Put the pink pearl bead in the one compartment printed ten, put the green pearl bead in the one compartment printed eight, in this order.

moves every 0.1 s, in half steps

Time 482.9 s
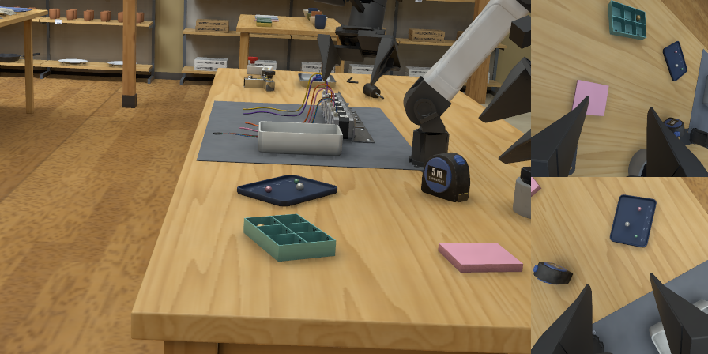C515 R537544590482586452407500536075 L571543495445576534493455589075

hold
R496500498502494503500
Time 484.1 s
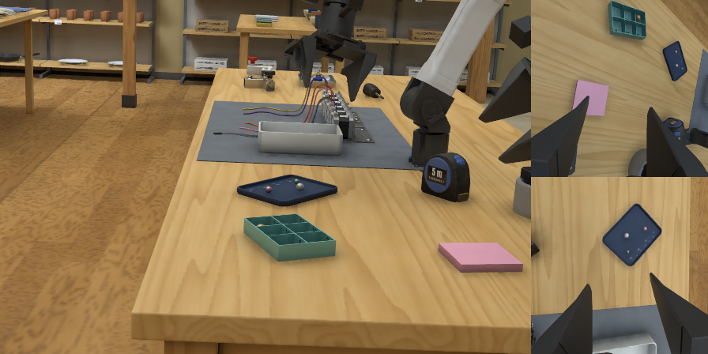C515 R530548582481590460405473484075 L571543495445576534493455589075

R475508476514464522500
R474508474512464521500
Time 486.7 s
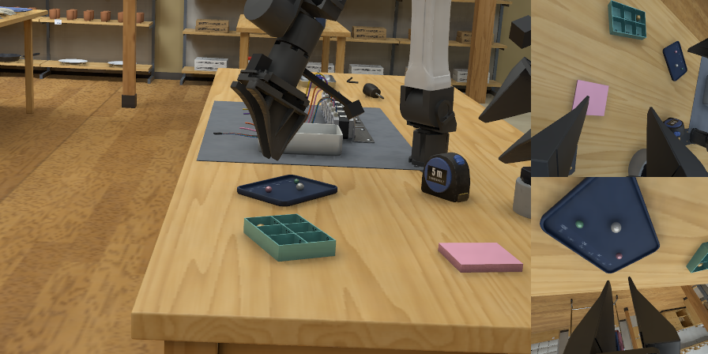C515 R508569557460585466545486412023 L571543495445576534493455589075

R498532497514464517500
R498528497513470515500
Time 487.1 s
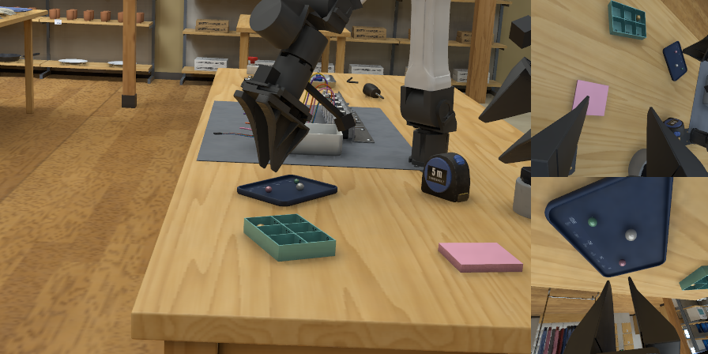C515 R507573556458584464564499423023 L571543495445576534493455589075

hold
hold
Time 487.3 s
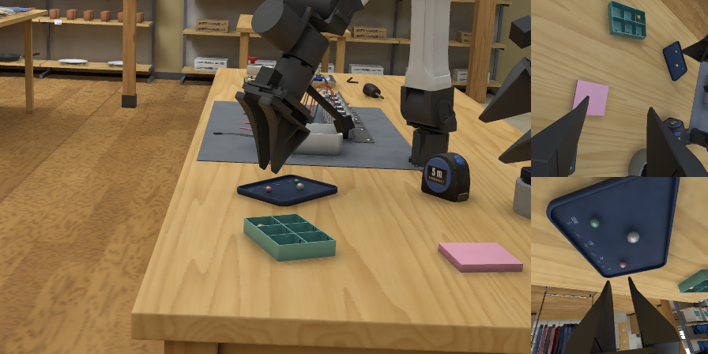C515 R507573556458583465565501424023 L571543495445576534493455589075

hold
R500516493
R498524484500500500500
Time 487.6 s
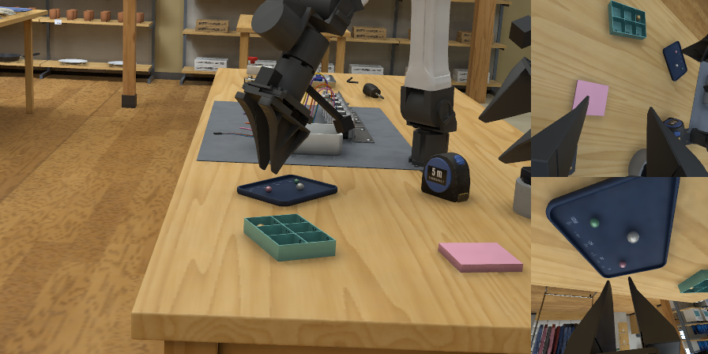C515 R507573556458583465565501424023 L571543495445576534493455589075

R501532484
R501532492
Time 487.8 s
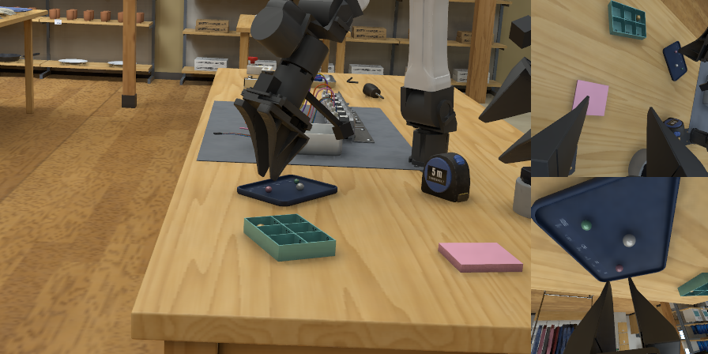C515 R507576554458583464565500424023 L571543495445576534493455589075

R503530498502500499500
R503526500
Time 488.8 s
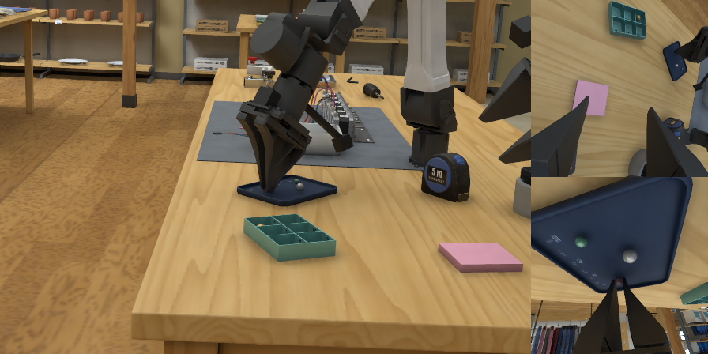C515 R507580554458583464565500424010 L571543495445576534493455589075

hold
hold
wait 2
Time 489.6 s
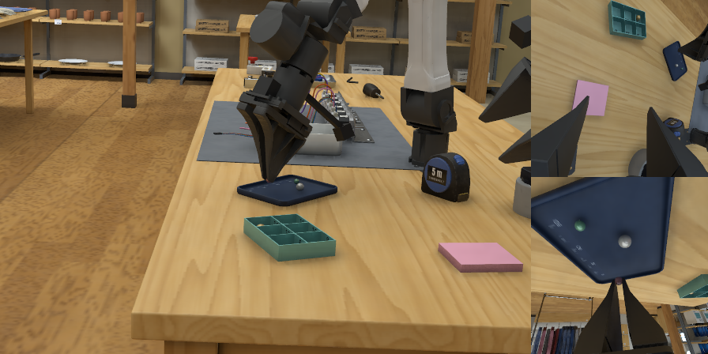C515 R507574552458584465565500424009 L571543495445576534493455589075

R507436434498504504500
R512456417
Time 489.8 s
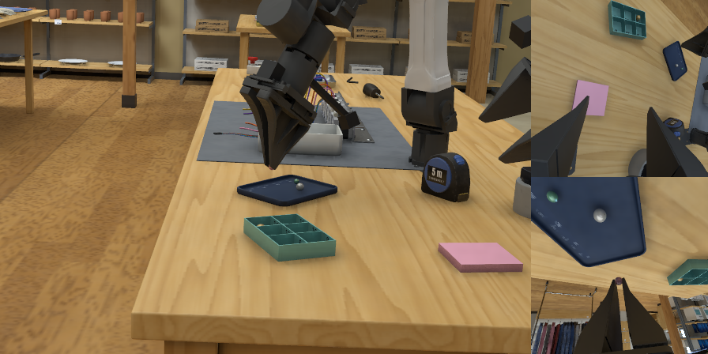C515 R508568545457583465564500423009 L571543495445576534493455589075

R513474405
R514490403500504500500
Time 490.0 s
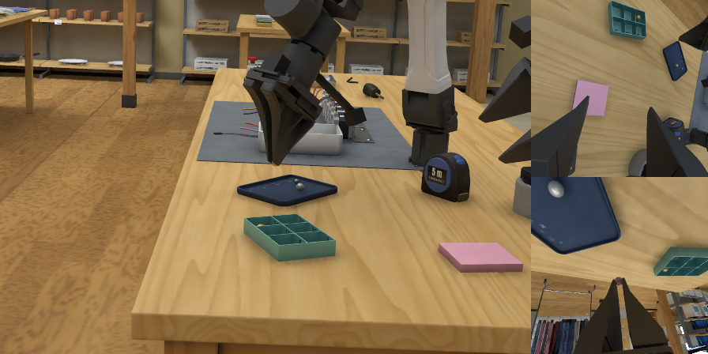C515 R509565535456582464563500423009 L571543495445576534493455589075

R516502402501504502500
R517510404501504502500
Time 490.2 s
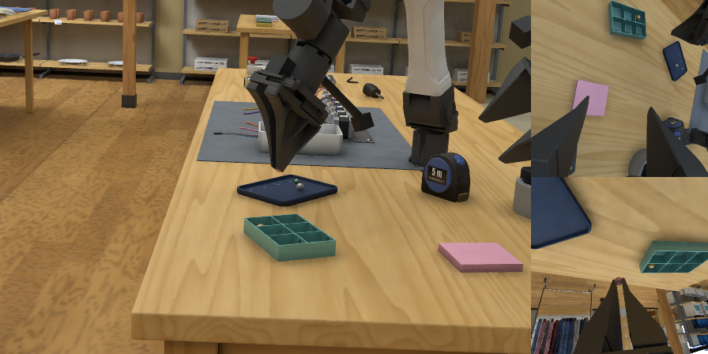C515 R510565526455582464562500422009 L571543495445576534493455589075

R517518404
R515522411500502500500
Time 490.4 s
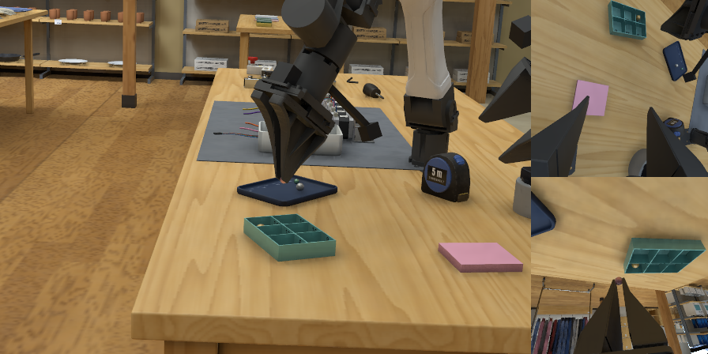C515 R512567517454581464561500421009 L571543495445576534493455589075

R511526430498502501500
R506524454498502501500
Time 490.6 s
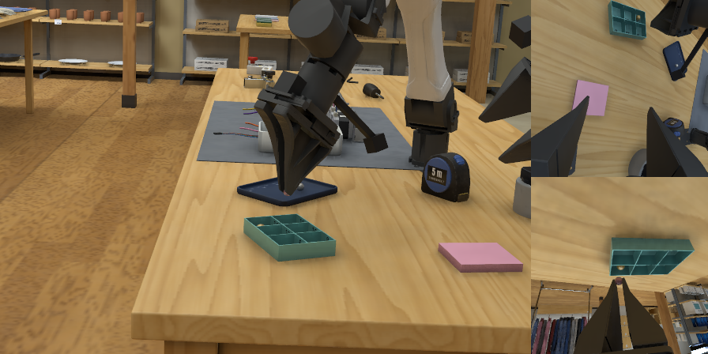C515 R513569511454581464561500421009 L571543495445576534493455589075

R503518476
hold
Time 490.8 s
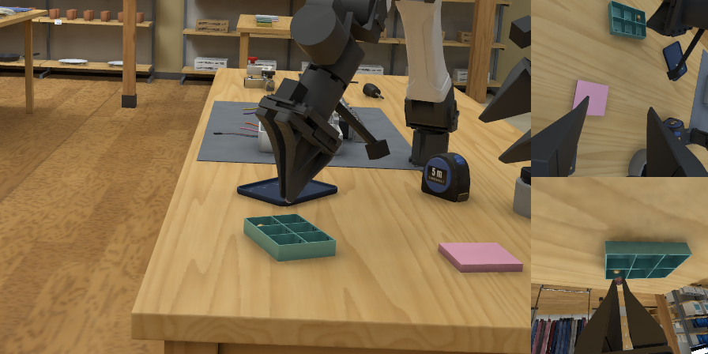C515 R513570509454581464561500421009 L571543495445576534493455589075

hold
hold
R501516492494502499500
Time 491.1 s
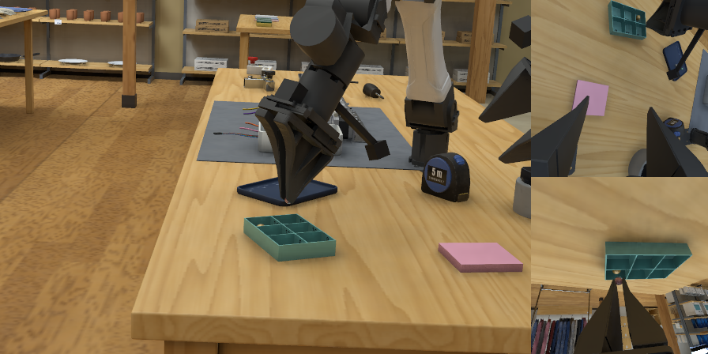C515 R513570509454581464561500421009 L571543495445576534493455589075

R506530491492502499500
R509548496495502496500
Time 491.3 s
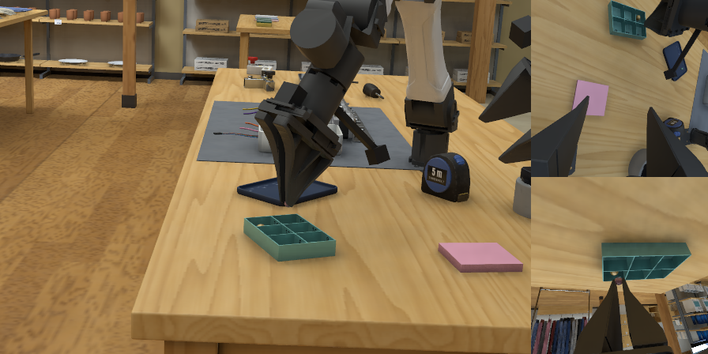C515 R513572508454580462560497420009 L571543495445576534493455589075

R508552501
R507544500
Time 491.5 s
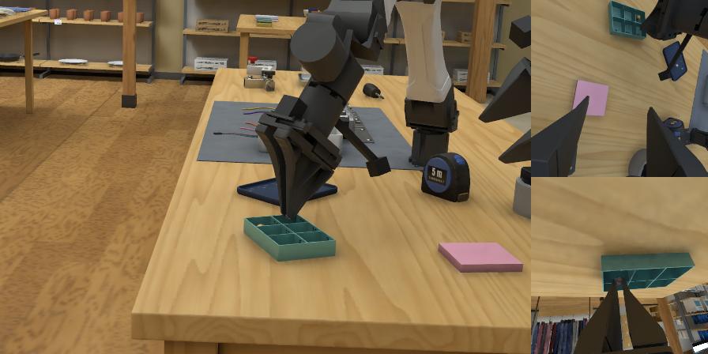C515 R514576508454580462560496420009 L571543495445576534493455589075

R504536502
R504530502
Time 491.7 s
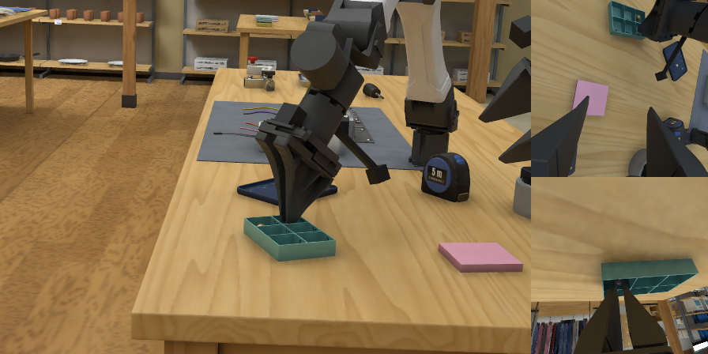C515 R513578509454580461560496420009 L571543495445576534493455589075

R507526500
hold
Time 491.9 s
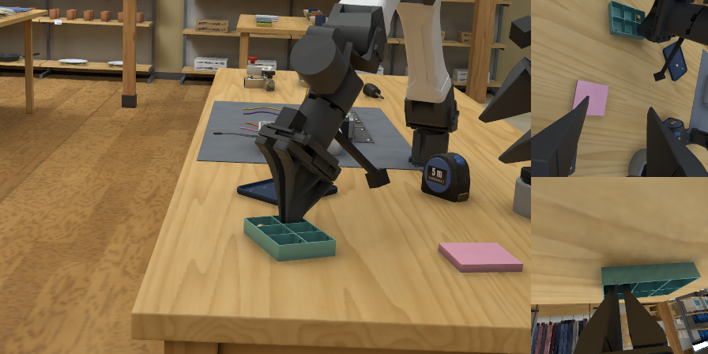C515 R514579508454580461560496420009 L571543495445576534493455589075

R504518502503500498500
hold
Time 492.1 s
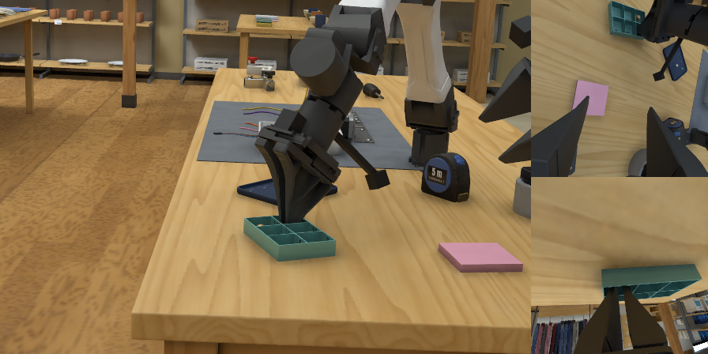C515 R514580508454580462560496420009 L571543495445576534493455589075

R506514501
R506514501503500498504
hold
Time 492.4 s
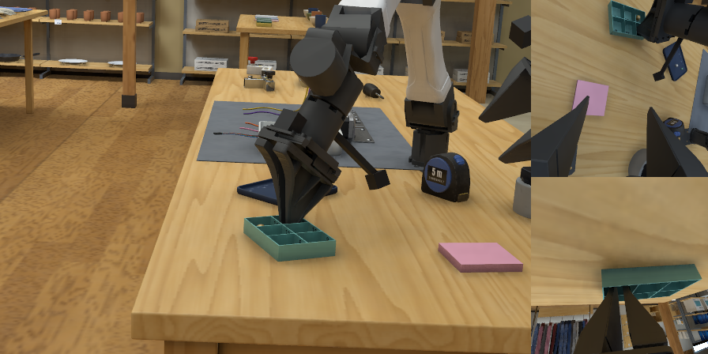C515 R514580508454580461560496420009 L571543495445576534493455589075

hold
hold
R504508499502500499500
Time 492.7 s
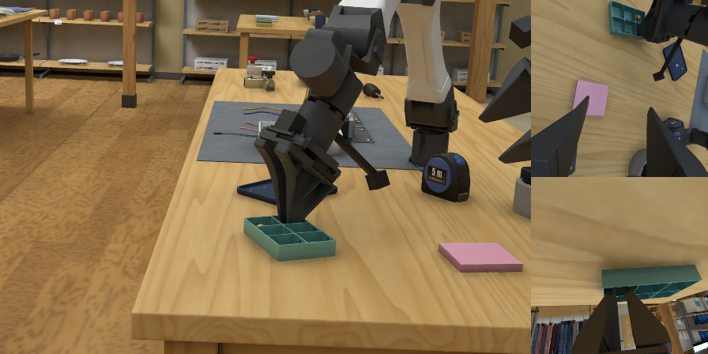C515 R514580508454580462560496420013 L571543495445576534493455589075

R503486498500500500500
R502460499497500500500
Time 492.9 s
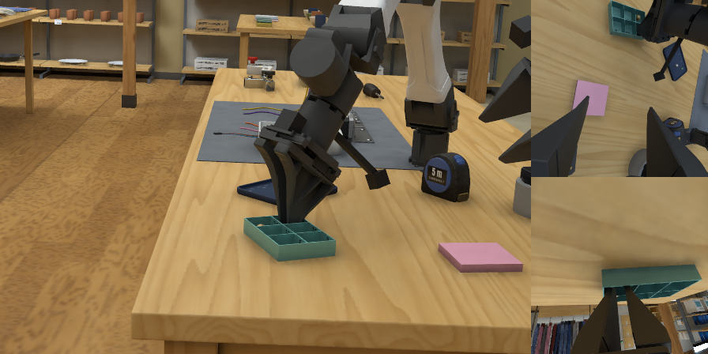C515 R514579509454580462560496420013 L571543495445576534493455589075

R501444522500500500500
R502436548500498500500
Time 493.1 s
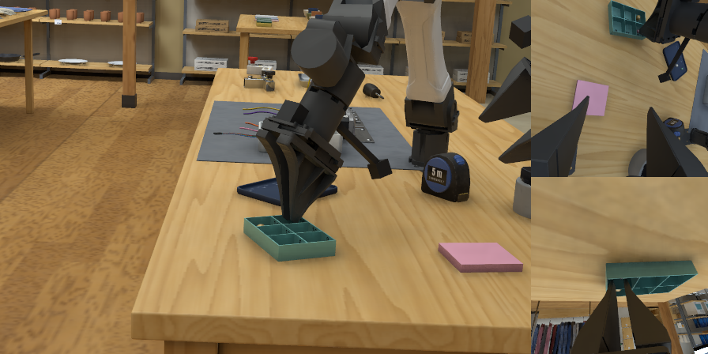C515 R514575512455581463560497420013 L571543495445576534493455589075

R500440572498498501500
R498456590498498501503
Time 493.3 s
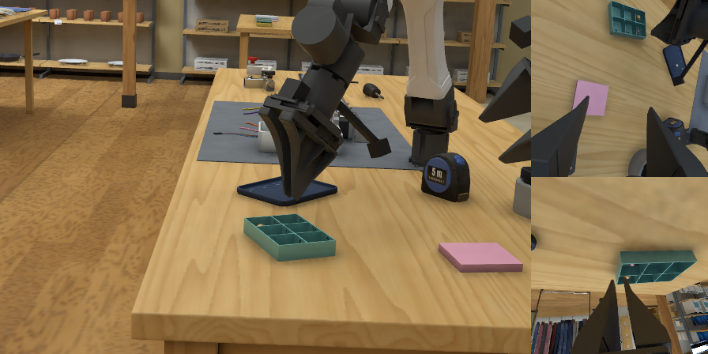C515 R514570519455581462561497420013 L571543495445576534493455589075

R503478604
R510494606503498498504
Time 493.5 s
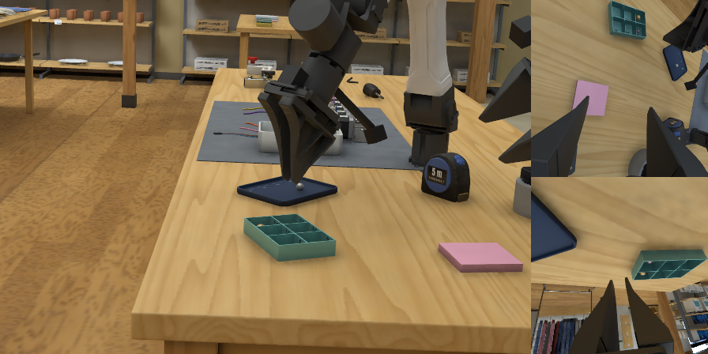C515 R514568529455581462561497421018 L571543495445576534493455589075

R514500608505498497500
R511500605503496498503
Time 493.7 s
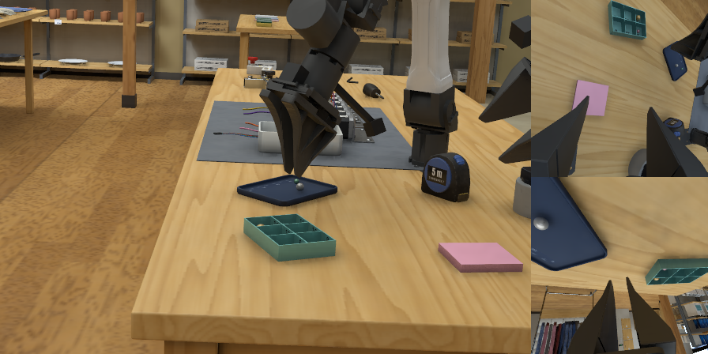C515 R516569539456582464561498421021 L571543495445576534493455589075

R510502606503496498500
R509506605
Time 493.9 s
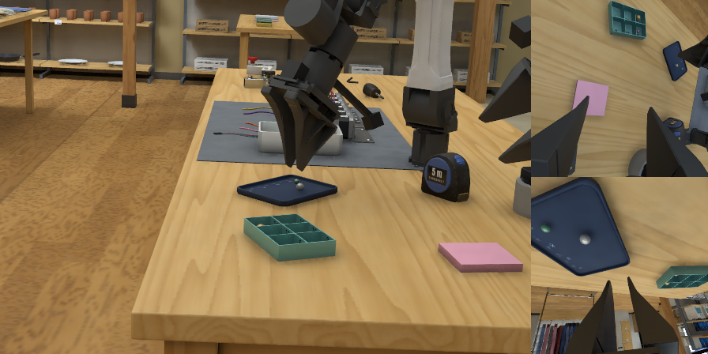C515 R516569550457583465562499422021 L571543495445576534493455589075

R510512603503498500500
R510518596504498499500
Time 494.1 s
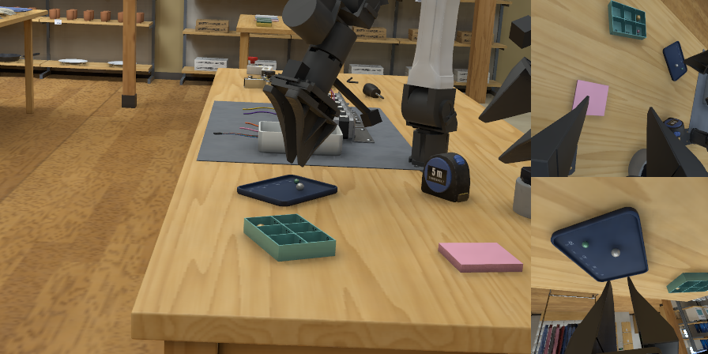C515 R517571560457584466562500422021 L571543495445576534493455589075

R505522573
R503520545500498500500
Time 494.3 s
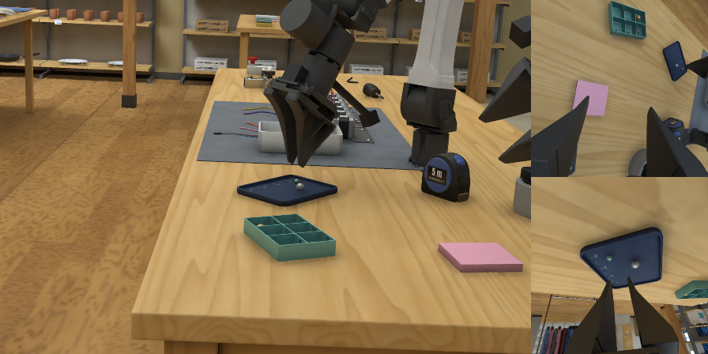C515 R518573566458584467563500422021 L571543495445576534493455589075

R502512520
hold
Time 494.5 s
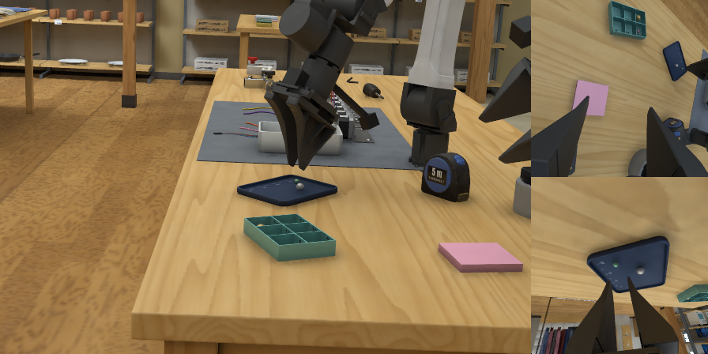C515 R518574568458585467563500422021 L571543495445576534493455589075

hold
R501514504500500500500
R502528506500500497500
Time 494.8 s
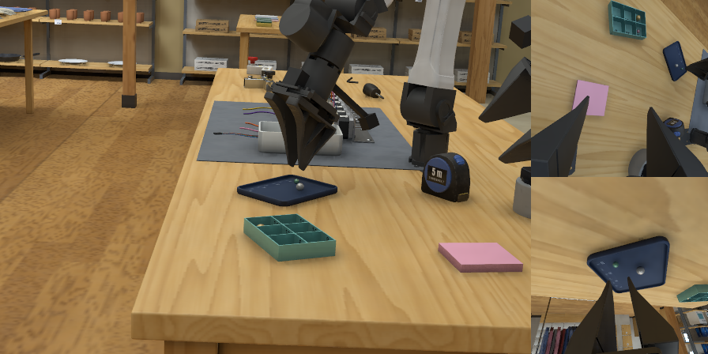C515 R518575568458584467563500422021 L571543495445576534493455589075

R501534504
R500532503
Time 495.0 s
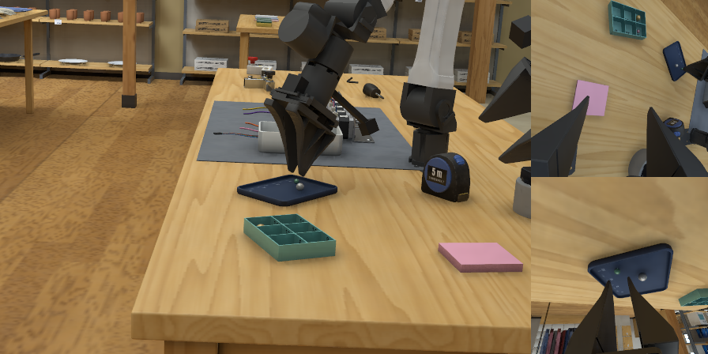C515 R518577568459585467563500422021 L571543495445576534493455589075

R501526502
R502520503502498499495
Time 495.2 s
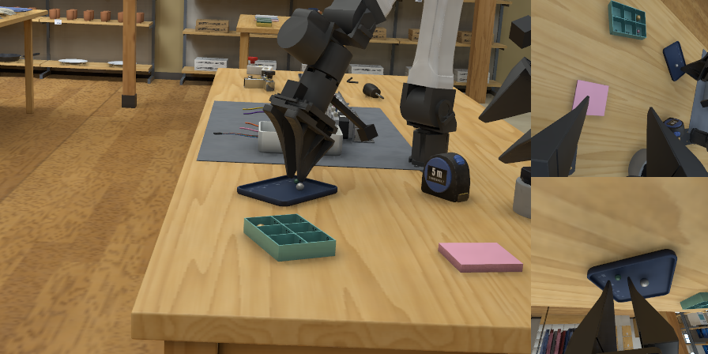C515 R518579568459585467563500422021 L571543495445576534493455589075

R500508500500500500500
R500500500500500500496
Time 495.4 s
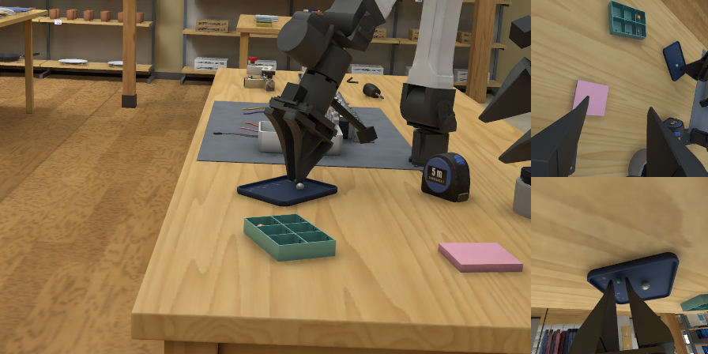C515 R518580568459585467563500422016 L571543495445576534493455589075

R500500500
R500500500500500500496
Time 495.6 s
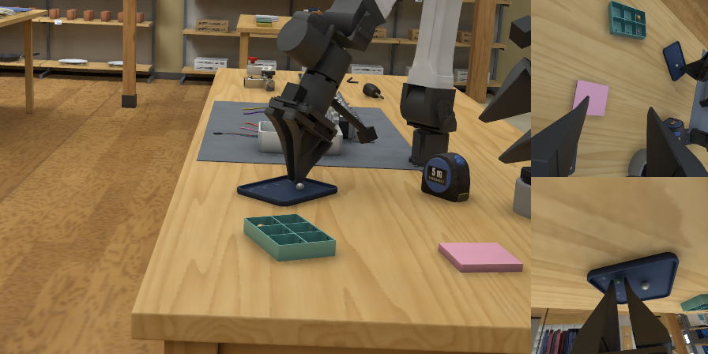C515 R518580568459585467563500422013 L571543495445576534493455589075

hold
R498500501500500500497
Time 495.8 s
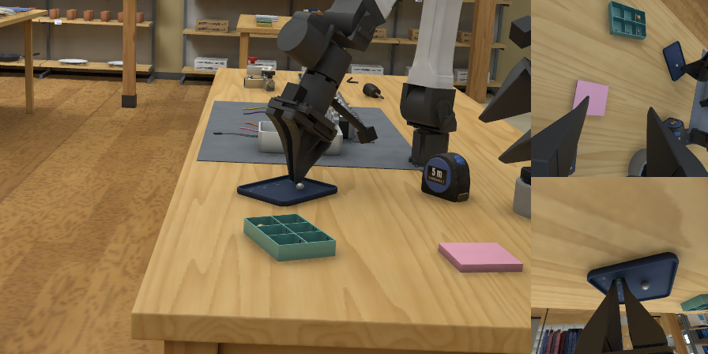C515 R518580568459585467563500422009 L571543495445576534493455589075

hold
hold
hold
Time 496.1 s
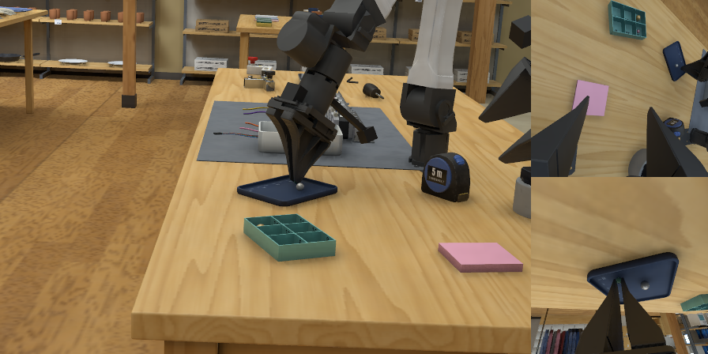C515 R518580568459585467563500422007 L571543495445576534493455589075

R498482497498500501500
R497464490
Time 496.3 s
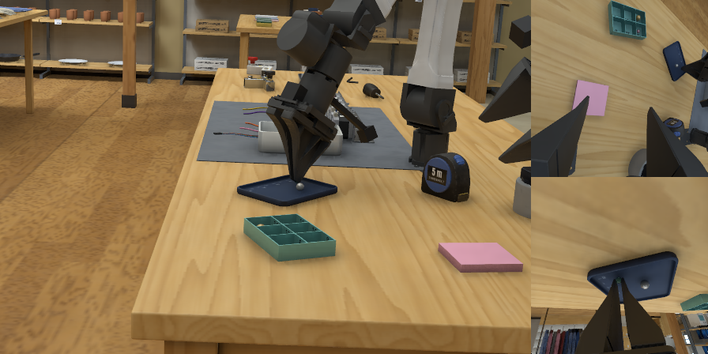C515 R518579568459585467563500422007 L571543495445576534493455589075

R497448465
R499442437500502503500
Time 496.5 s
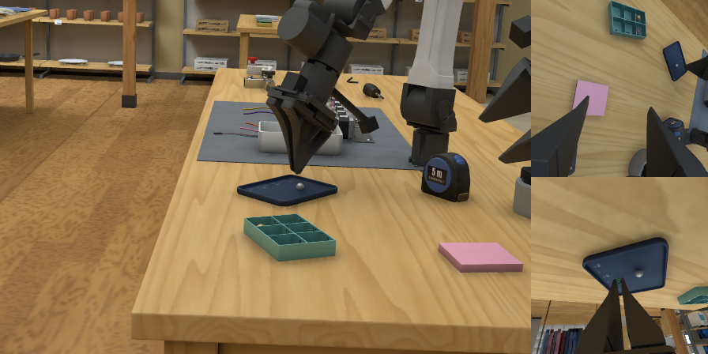C515 R518574564459585467563500422007 L571543495445576534493455589075

R501450408
R504466396500502503500
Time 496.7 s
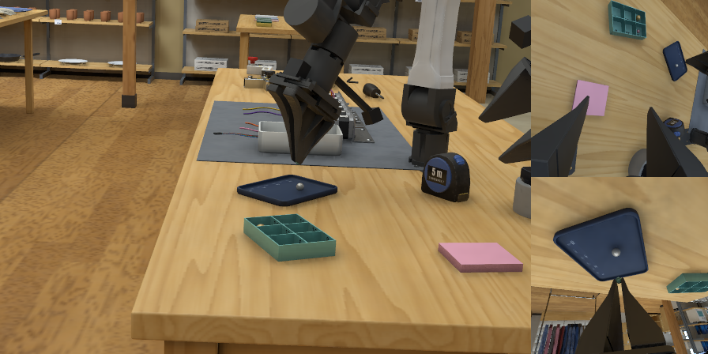C515 R518569555457584466562500422007 L571543495445576534493455589075

R506482392
R508490388500500500500
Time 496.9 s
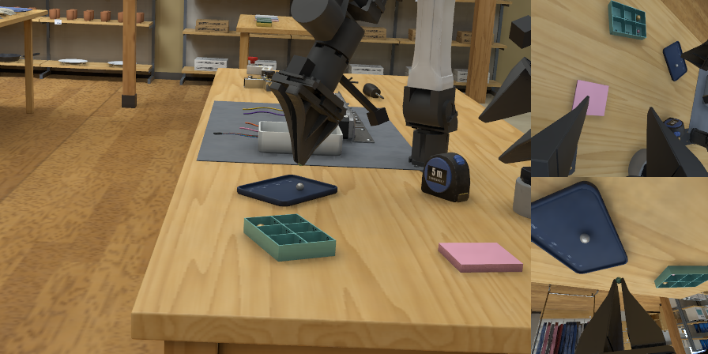C515 R518567544457583466562500422007 L571543495445576534493455589075

R507494387498500501500
R507496387500500503500
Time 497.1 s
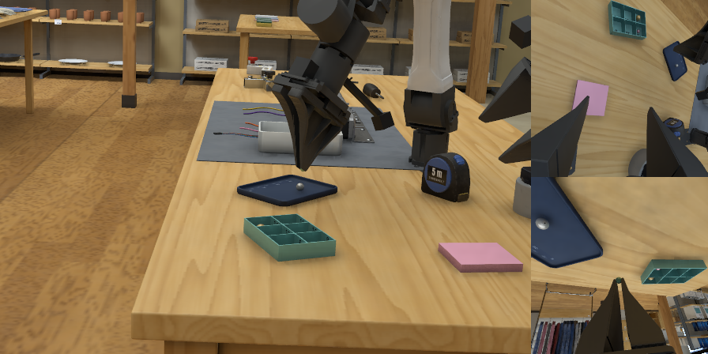C515 R519566533456583465562500422007 L571543495445576534493455589075

R507500387500500503500
R507506387500500503500
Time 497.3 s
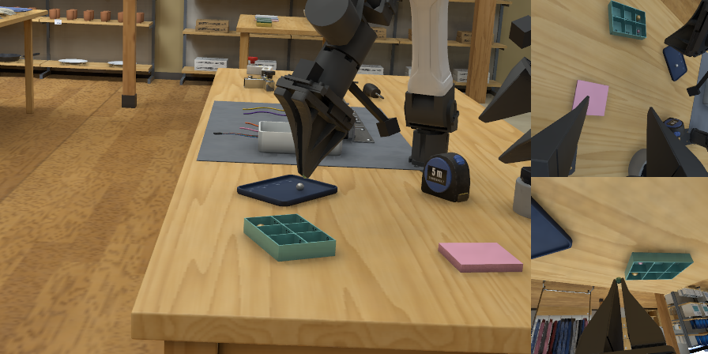C515 R519566522455582464562500422007 L571543495445576534493455589075

R507512389
R508516391501502502500
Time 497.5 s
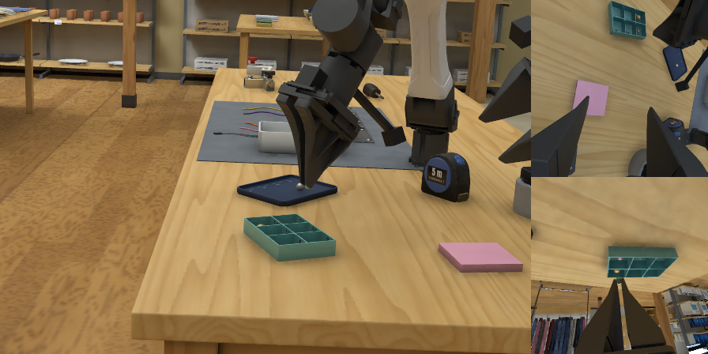C515 R519567511454581464562500422007 L571543495445576534493455589075

R509522393501502502500
R511526399501500502500
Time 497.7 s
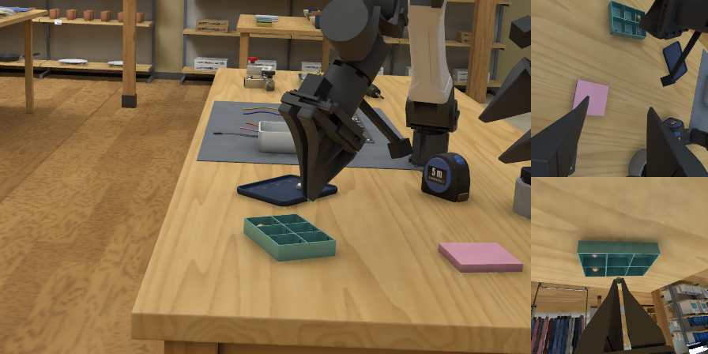C515 R520568500453580463562500421007 L571543495445576534493455589075

R510530424501500502500
R508530453
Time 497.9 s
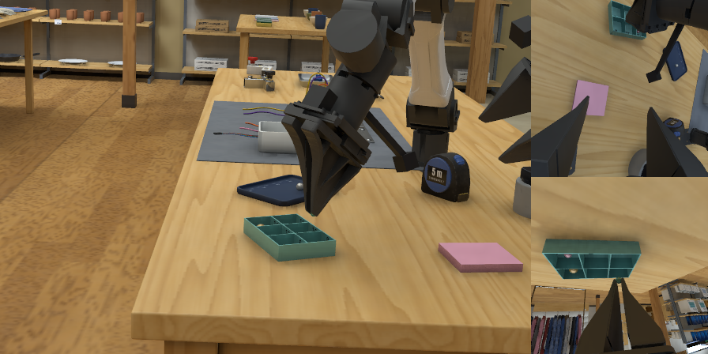C515 R520570493453580463562500421007 L571543495445576534493455589075

R505524477
hold
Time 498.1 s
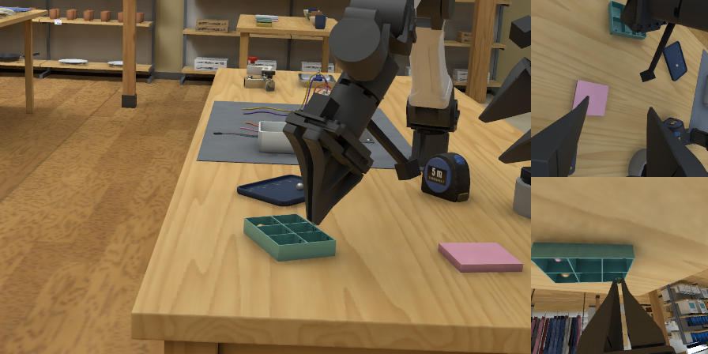C515 R521571491453580463562500421007 L571543495445576534493455589075

hold
hold
R498510501494502499500
